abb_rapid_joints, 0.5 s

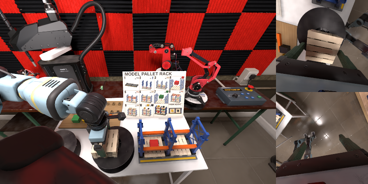R joints 111 87 -65 127 -77 108 -138, 338 -409 313, 0 -1 -100, 0 -100 1, 110. L joints 117 68 -109 141 77 -79 14, 319 268 136, 0 0 -100, -87 -49 0, 110. Torso joints 429. Base. Head 27 40. Camera 178 39 598, 68 35 -64, 45 -89 0
T_ROB_R: MoveAbsJ [111.2,86.8,-65.2,127.3,-76.8,107.5,-137.6], vmax, fine, tool0;
T_ROB_R: g_MoveTo 110.0;
T_ROB_L: MoveAbsJ [116.5,67.8,-108.7,141.1,77.3,-78.9,14.0], vmax, fine, tool0;
T_ROB_L: g_MoveTo 110.0;
Set_torso [428.8];
Set_base [0.0,0.0,0.0];
Set_head [26.9,40.0];

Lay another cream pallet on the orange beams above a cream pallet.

T_ROB_L: MoveAbsJ [115.8,67.8,-109.1,141.0,76.3,-78.4,14.2], vmax, fine, tool0;
T_ROB_L: g_MoveTo 92.0;
